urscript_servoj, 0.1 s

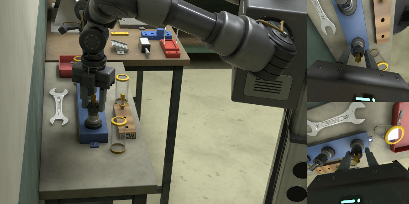R joints 104 1 -113 72 -72 20 144, 588 -58 100, 0 0 -100, 30 -95 0, 42. L joints 116 18 -127 106 -57 16 -105, 514 171 101, 0 0 -100, -99 16 0, 42. Torso joints 730. Base. Camera 210 1352 786, 10 -87 -48, -99 -15 7
servoj([1.8196, 0.0236, -1.9781, 1.2637, -1.2612, 0.3543, 2.5083]) # right
rq_move(157) # right
servoj([2.0197, 0.3185, -2.2148, 1.8496, -0.9902, 0.2794, -1.8241]) # left
rq_move(157) # left
set_torso([0.730])
set_base([0.000, 0.000, 0.0000])

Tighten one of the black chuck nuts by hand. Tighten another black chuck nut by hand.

servoj([1.8351, 0.0174, -2.0099, 1.2747, -1.2285, 0.3748, 2.3097]) # right
servoj([2.0050, 0.3291, -2.1864, 1.8497, -1.0200, 0.2714, -1.6123]) # left
set_base([0.000, 0.000, 0.0005])
